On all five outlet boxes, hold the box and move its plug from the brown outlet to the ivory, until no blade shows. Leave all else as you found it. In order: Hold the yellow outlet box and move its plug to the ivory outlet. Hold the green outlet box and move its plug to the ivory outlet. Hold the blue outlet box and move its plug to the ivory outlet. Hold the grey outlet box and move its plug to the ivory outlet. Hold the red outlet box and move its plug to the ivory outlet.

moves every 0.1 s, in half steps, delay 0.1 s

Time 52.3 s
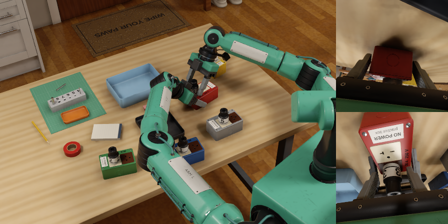C543 R506802594462587469564500423060e612775577 L511812596554571544437500577074e478759479

L501498496500500500490
L501498496500500500490
L501498496500500500490
R500496498500500500460
R501496496500500500490
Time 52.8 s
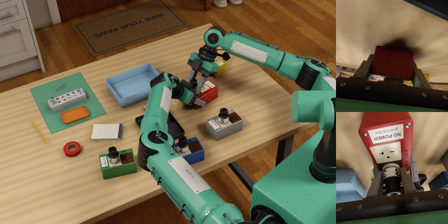C543 R506802595462587469564500423035e611775577 L511812596554571544437501577070e478759479

R501496496500500500490
R501494496500500500490 L501504496
R501492496 L501510496
R501484496 L501514496
R501476496 L501518496
R501464496 L500520498
R501452496
R501448496 L501516496
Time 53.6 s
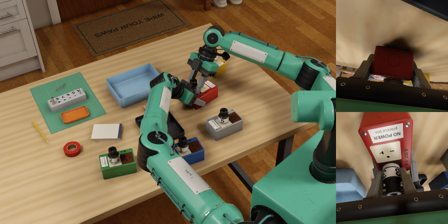C543 R506801595463588470564500423034e611775577 L511812596555571545437500578070e478759479

R501454496 L499510496
R500484498 L501508496
hold
hold
hold
R522498516
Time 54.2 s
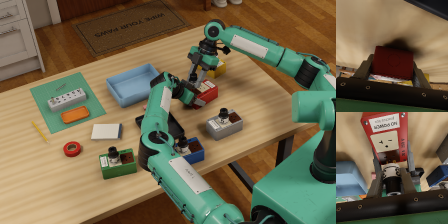C543 R506795594462587469564500423034e610772577 L511812596554571544437500577070e478759479

R541500533500502500500 L501506496
R543500535e528496504
R527500523
R513498510
hold
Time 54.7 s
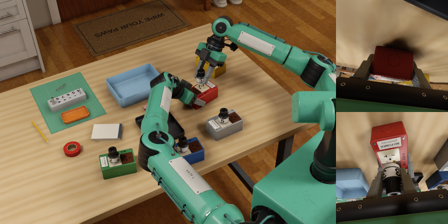C543 R514795601462587469563500423034e616772578 L511812596554571544437500577070e478759479

hold
hold
R498502498
R498506498500498498500
R498510498
R498514498
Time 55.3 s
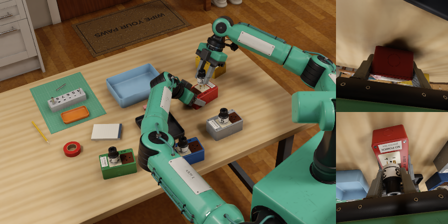C543 R514796601463587468564499423034e616772578 L511812596554571544437500577070e478759479

R500520498
R500526498
R500530498
R500536498
R500540498
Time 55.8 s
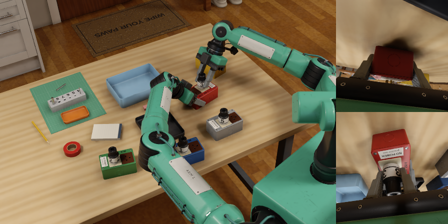C543 R514801601462587468564500423034e616774578 L511812596554571544437500577070e478759479

R500546498
R500546498
hold
hold
R500520498
R500504498501500496510 L501506496500500500518
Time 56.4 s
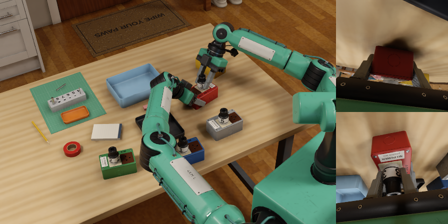C543 R514802601461587468564500423034e616776578 L511812596554571544436500577070e479760480

R498502498
R499500496
hold
R503490494502500498508 L501490494502500500507
R504482499 L497474493
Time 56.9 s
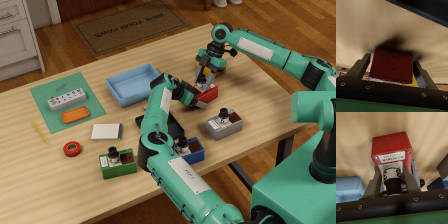C543 R514803601463587468564499423044e616775578 L511814596554571544436501577088e478760479

R506468503500500500500 L491450491500500502500
R511446506e495474503 L482422483497500504500
R517430511e497464504 L478402476495500507500
R524424516e497462504 L470394471490500511500
R527426519500500500540e495464503 L467400468488500514515
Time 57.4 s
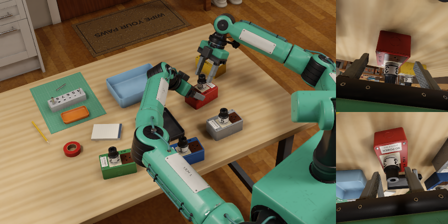C543 R517792603463587468564499423052e617770578 L508798594552574543436500577095e475749476

R527436521500500500540e498468502 L465418468485500518500
R526450516500500500540e498476502 L468440471485500518500
R520466513500500500523e498480502 L475460478488500514500
R513478508e498488500 L484476483490500511500
R506488503 L492488489
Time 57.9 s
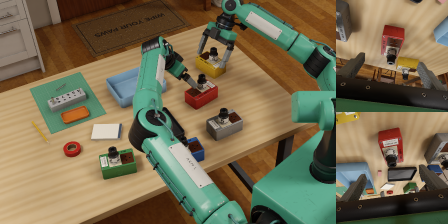C543 R523778609463587468564499423110e618762579 L500779587541585534436500577110e477733474

hold
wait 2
R501498496
hold
L503500496
R501498494
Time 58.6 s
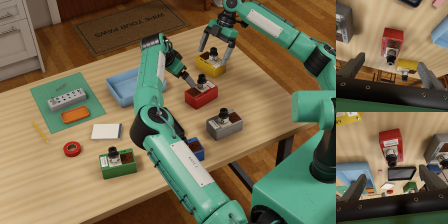C543 R524776609463587468564499423110e618761579 L498778586539587532436500577110e477731474

hold
hold
hold
hold
hold
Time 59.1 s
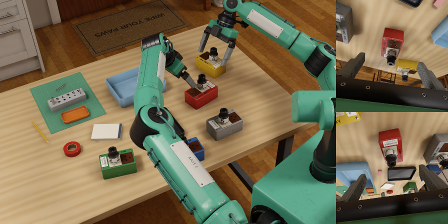C543 R524776609463587468564499423110e618762579 L499778586539587532436500577110e477731474

hold
hold
hold
hold
hold
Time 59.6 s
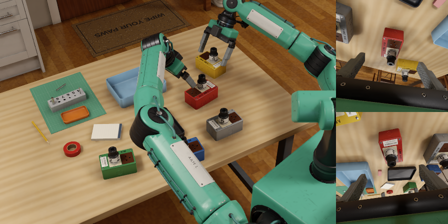C543 R524776609463587468564499423110e618762579 L499778586539587532436500577110e477731474

done
